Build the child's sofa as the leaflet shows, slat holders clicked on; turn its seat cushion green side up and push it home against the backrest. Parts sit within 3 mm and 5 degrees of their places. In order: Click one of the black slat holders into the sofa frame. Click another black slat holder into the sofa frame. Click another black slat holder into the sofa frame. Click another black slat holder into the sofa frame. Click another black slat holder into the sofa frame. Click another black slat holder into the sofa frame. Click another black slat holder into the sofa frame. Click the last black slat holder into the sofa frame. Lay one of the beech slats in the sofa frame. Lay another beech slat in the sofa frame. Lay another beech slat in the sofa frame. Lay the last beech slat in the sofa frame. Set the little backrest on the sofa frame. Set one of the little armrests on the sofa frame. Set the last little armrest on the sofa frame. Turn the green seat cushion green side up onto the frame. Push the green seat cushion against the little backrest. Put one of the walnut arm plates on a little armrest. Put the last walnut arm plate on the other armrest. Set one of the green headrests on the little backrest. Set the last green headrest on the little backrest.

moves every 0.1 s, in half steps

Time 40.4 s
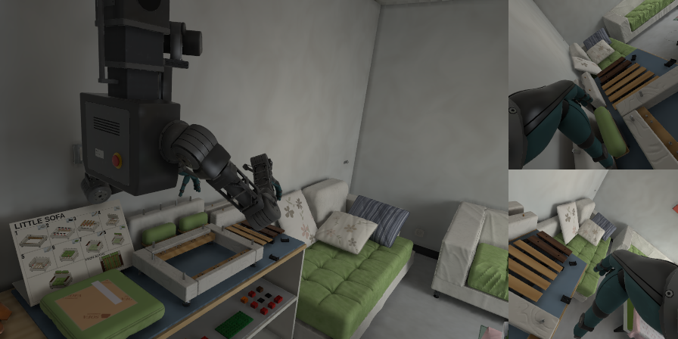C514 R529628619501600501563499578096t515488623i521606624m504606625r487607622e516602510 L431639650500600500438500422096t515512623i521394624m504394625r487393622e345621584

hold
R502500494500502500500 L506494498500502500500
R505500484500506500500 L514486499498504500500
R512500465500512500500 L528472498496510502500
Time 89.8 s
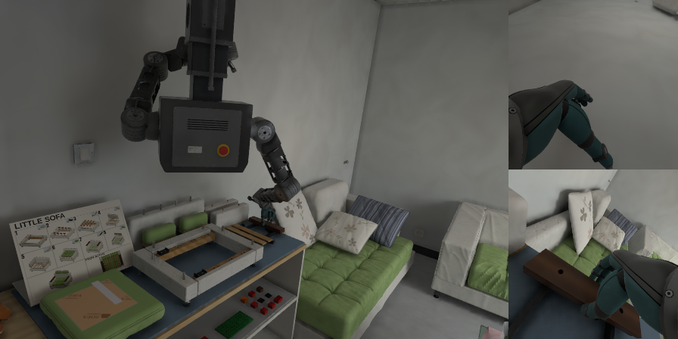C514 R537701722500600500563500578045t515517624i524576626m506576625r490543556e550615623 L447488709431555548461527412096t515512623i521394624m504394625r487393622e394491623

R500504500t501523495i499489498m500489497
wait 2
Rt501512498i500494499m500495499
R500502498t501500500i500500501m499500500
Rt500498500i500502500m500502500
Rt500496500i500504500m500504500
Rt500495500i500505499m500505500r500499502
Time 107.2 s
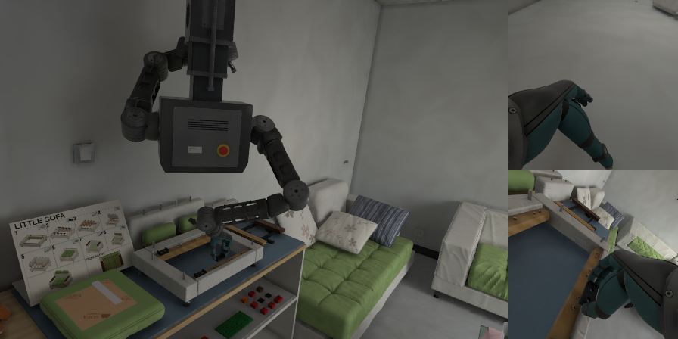C514 R480676568500600500562500578040t515518624i524573625m507574625r490543555e549599552 L447488709431555548460527412096t515512623i521394624m504394625r487393622e394491623

R498502500
R496508500502500500500
R490516499502502500500
R486524497502504502500
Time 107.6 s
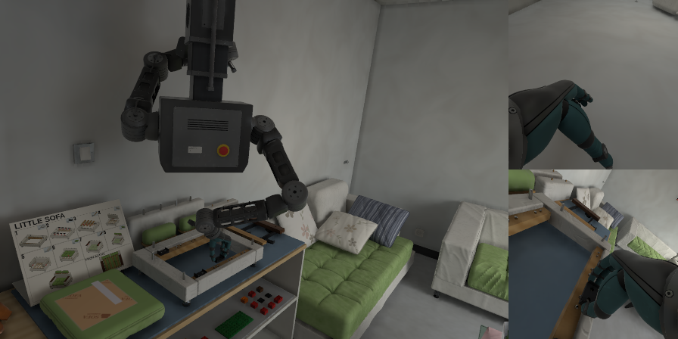C514 R478678568500600500563500578040t515518624i524573625m507574625r490543555e548600551 L447488709431555548461527412096t515512623i521394624m504394625r487393622e394491623

R486528497
R492528497
R496526500
R498524500e491512507
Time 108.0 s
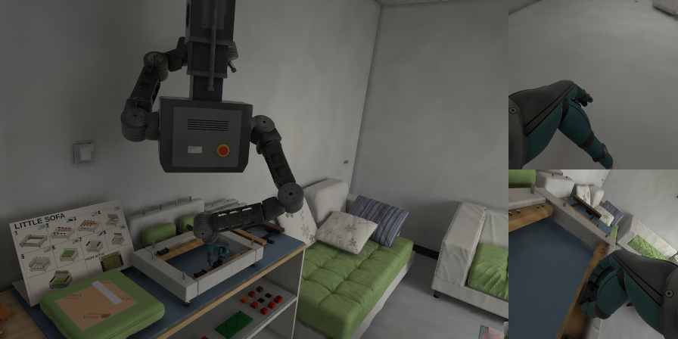C514 R477684567499600501564500577040t515518624i524573625m507574625r490543555e545602551 L447488709431555548461527412096t515512623i521394624m504394625r487393622e394491623

R498522500e493512508
R500520500t502527493e494508506
R500520500t502528493i499486497e494506504
R500520500t502531492i499485497m499486496
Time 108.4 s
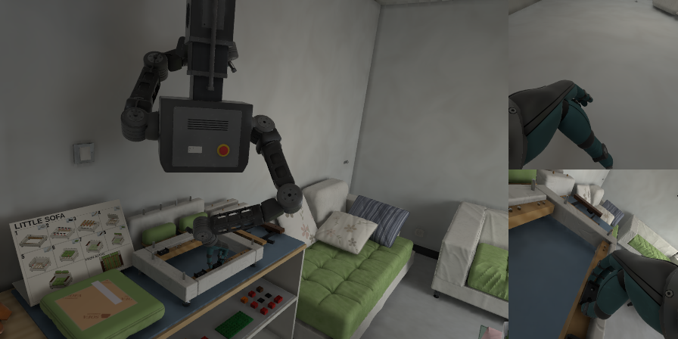C514 R477686567499600501564500577040t515518624i524573625m506573625r490543555e544603552 L447488709431555548460527412096t515512623i521394624m504394625r487393622e394491623

Rt503532491i498484496m499485496
R500512500
R500512500500500500500t503531491
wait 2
R500506500t501517497i499492499m500492498
R500502500t501500500i500500501m500499500
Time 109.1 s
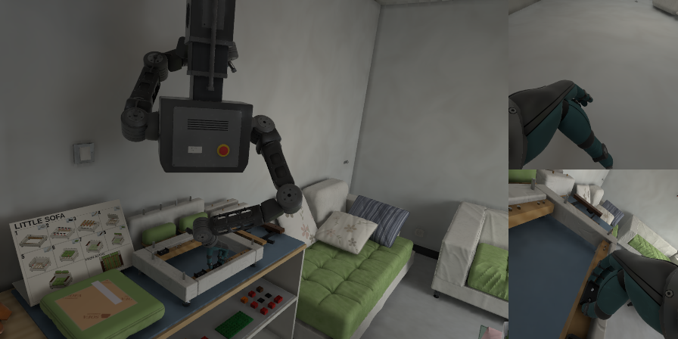C514 R477686567499600501564500577040t515518624i523573625m506573625r490543555e544603552 L447488709431555548461527412096t515512623i521394624m504394625r487393622e394491623

R500502500t500498500i500502500m500502500
Rt500496500i500504500m500504500
Rt500494500i500508499m500508500r500499503
Rt500494500r500498506
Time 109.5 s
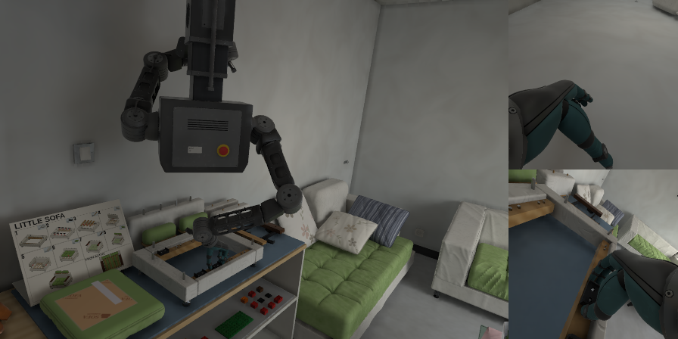C514 R477687567499600501564500577049t514514624i523578625m506578625r490543556e544603552 L447488709431555548461527412096t515512623i521394624m504394625r487393622e394491623

Rt501497500i500504500m500504500r500498508
Rr500498506
Rt500501500r500499505
R500494500
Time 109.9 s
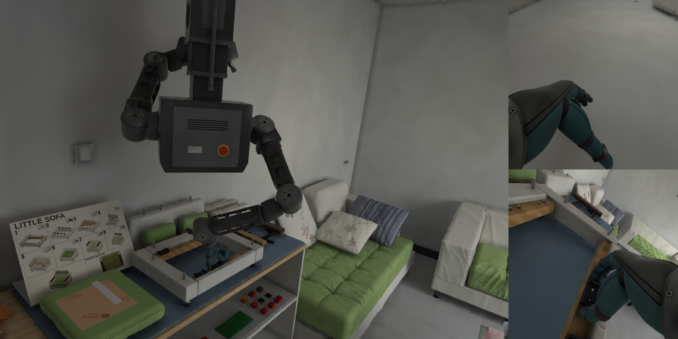C514 R477687567499600501564500577056t515511624i523582625m506582625r490540564e544603552 L447488709431555548460527412096t515512623i521394624m504394625r487393622e394491623

R500484500
R506472506500502500500
R515462519500506500500
R528460538500510498500
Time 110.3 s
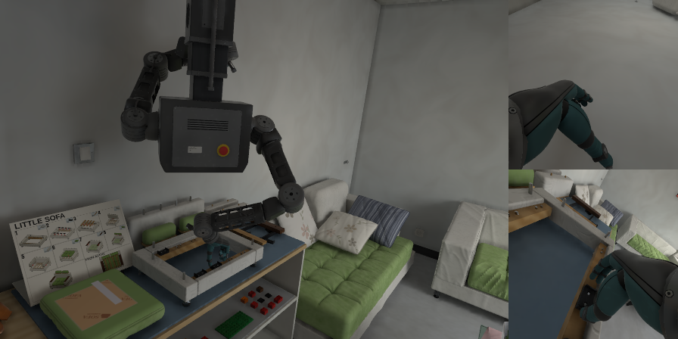C514 R478682569499600501565500576056t515511624i523582625m506582625r490540566e546601552 L447488709431555548460527412096t515512623i521394624m504394625r487393622e394491623

R540462557500516496500
R553470576502520496500
R562478588502524496500e538494525
R568484593500526494500e536496528
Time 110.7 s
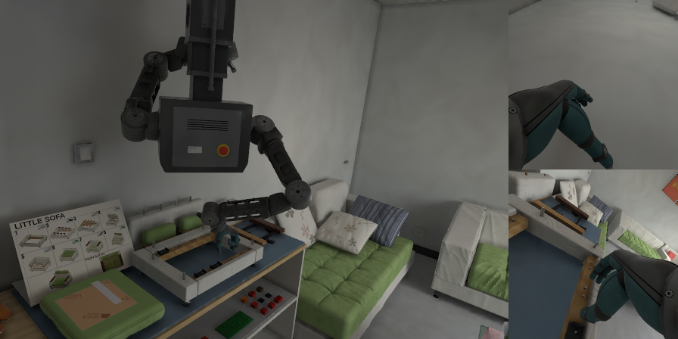C514 R488675583501600501574498567056t515511624i523582625m506582625r490540566e553599555 L447488709431555548460527412096t515512623i521394624m504394625r487393622e394491623

R568484597500526494500e532498528
R568484597500526494500
R568486597502526496500
R568488597502526496500
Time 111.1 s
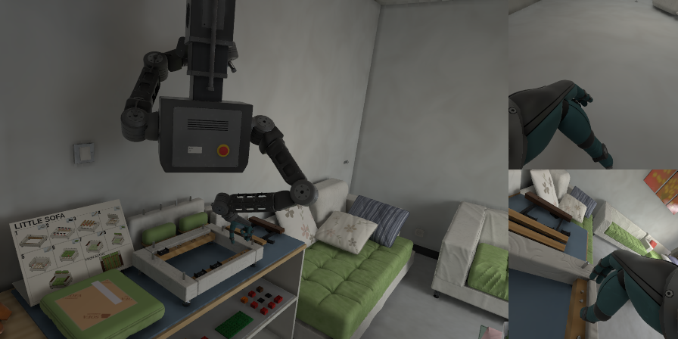C514 R501672602504600501585496552056t515511624i523582625m506582625r490540566e559598560 L447488709431555548460527412096t515512623i521394624m504394625r487393622e394491623

R570490597500526494500
R570494597500526494500e510512529
R568498599502526494500e506518532
R568504599502526494500e500522534
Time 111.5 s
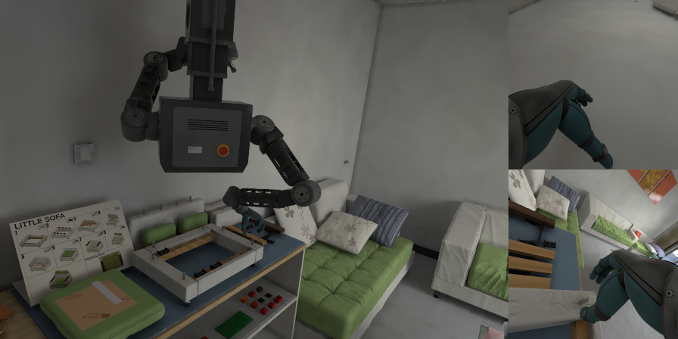C514 R515671622508600500593493536056t515511624i523582625m506582625r490540566e561600565 L447488709431555548460527412096t515512623i521394624m504394625r487393622e394491623

R568508597500526496500e492526534
R568510597500526496500e488532535
R568510597500526494500e485536541
R568512597500526494500e483536549
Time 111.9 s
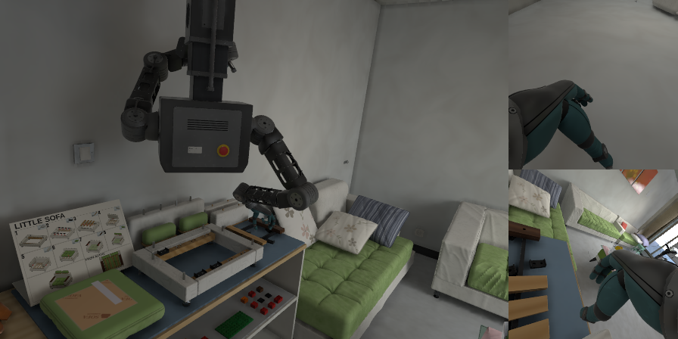C514 R529672642511599499598490518056t515511624i523582625m506582625r490540566e559606572 L447488709431555548461527412096t515512623i521394624m504394625r487393622e394492623

R568512597502526494500e482534557
R570514597502526496500e482534563
R568514597502526496500e481534569
R568512599500526496500e481530577
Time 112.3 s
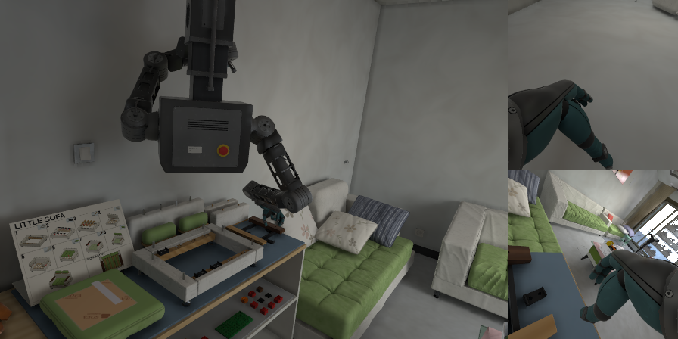C514 R543675661513599497599487499056t515511624i523582625m506582625r490540566e556613585 L447488709431555548461527412096t515512623i521394624m504394625r487393622e394491623

R568510599500526494500e480526583
R564510592500524494500e480520583
R557510580502522496500e483514575
R546508563502516498500
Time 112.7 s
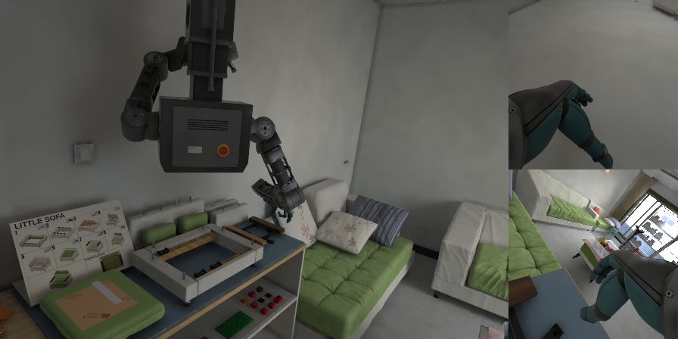C514 R554677678515599495597484484056t515511624i523582625m506582625r490540566e551617601 L447488709431555548460527412096t515512623i521394624m504394625r487393622e394491623

R533506544502512498500
R518504525500506498500
R505502510
hold
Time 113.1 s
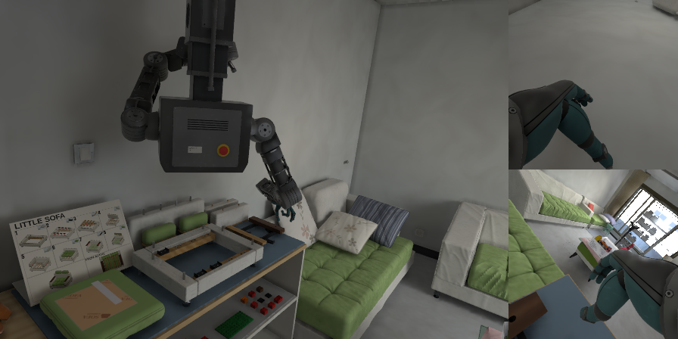C514 R560678686516599494596483477056t515511624i523582625m506582625r490540566e550618608 L447488709431555548460527412096t515512623i521394624m504394625r487393622e394491623

hold
B499501500
B494508500
B486521501
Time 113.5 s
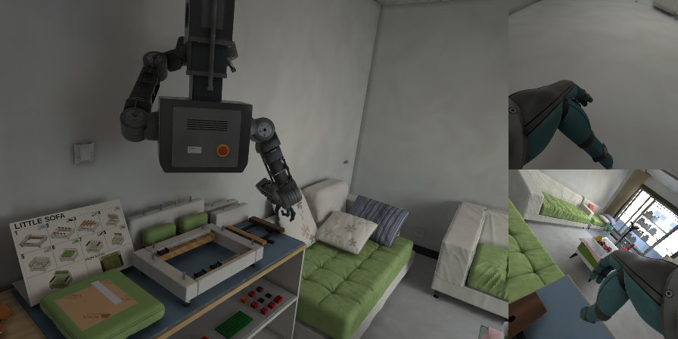C514 R559677685516599495596483477056t515511624i523582625m506582625r490540566e549618606 L446487708431555548461527412096t515512623i521394624m504394625r487393622e394491622

B478534502
B473542503
B472542502
B477535502
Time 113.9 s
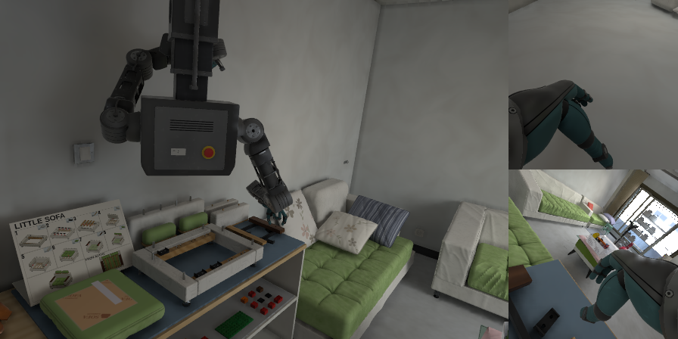C514 R547678672516599494596483477056t515511624i523582625m506582625r490540566e538618593 L435488694431555547461527412096t515512623i521394624m504394625r487393622e382491608

B486522501
hold
R506496506
hold
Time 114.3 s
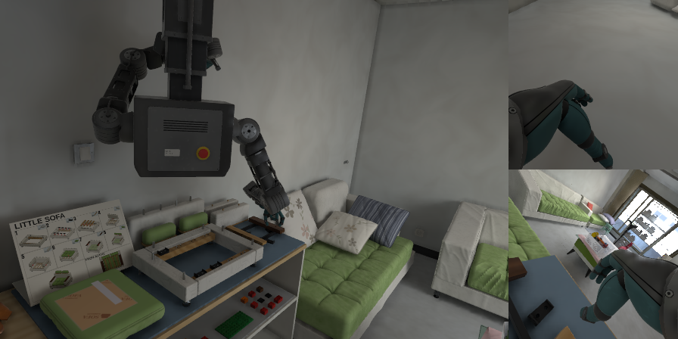C514 R543678667516599495596483478056t515511624i523582625m506582625r490540566e534618588 L430488689431555547461527412096t515512623i521394624m504394625r487393622e378491603

hold
hold
hold
R509518513500510498500
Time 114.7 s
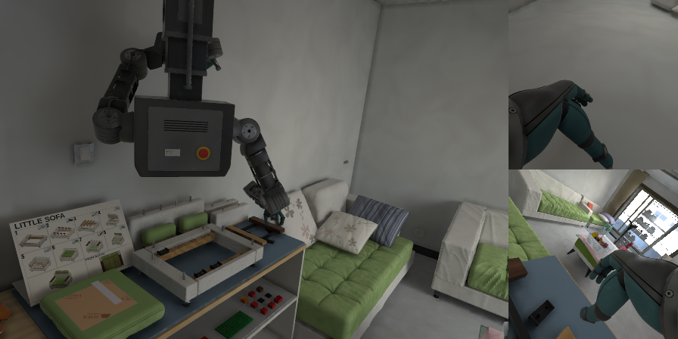C514 R543678667516599495596483478056t515511624i523582625m506582625r490540566e534618588 L430488690431555547461527412096t515512623i521394624m504394625r487393622e378491603

R516538523500520496500
R524556538500530494500
R527564542500532494500
R524562534500526496500
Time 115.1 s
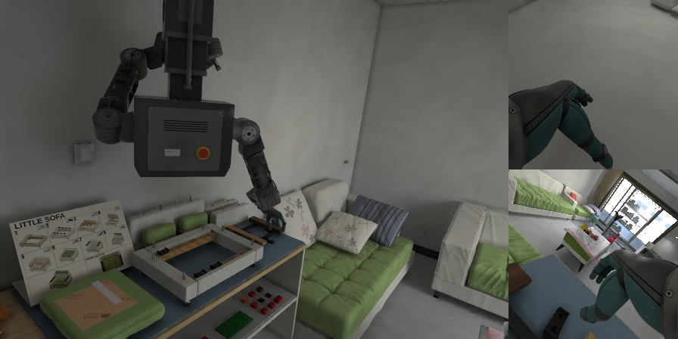C514 R549689674518598491589480459056t515511624i523582625m506582625r490540566e526620600 L430488689431555547461527412096t515512623i521394624m504394625r487393622e378491603

R515550519500516496500
R506530504500508498500
hold
hold
